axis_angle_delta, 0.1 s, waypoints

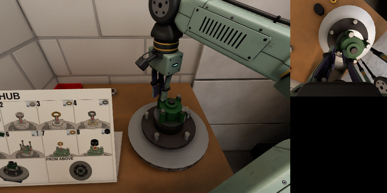R 590 -24 211, 0 0 -100, -81 -59 0, 19. Base. Camera 241 6 490, 76 5 -64, 7 -100 0

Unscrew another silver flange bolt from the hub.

position: 0.0 0.0 -0.1; rotation: 0.00 0.00 -1.00 27.8
base: 0.0 0.0 0.0
